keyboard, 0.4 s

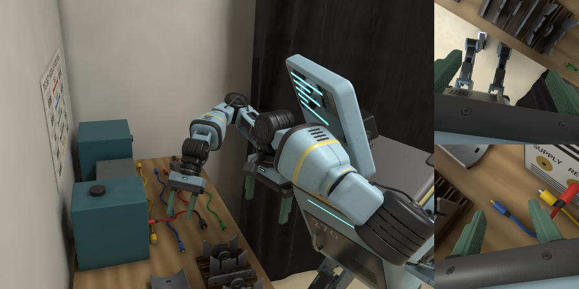R -92 646 915, -20 79 -57, -93 2 35, 55. L 140 483 728, 0 100 0, -59 0 81, 110. Base. Camera 1615, 2 41 91, 100 -4 0

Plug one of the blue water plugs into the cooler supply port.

R> d14 f9 s4 q12 z3
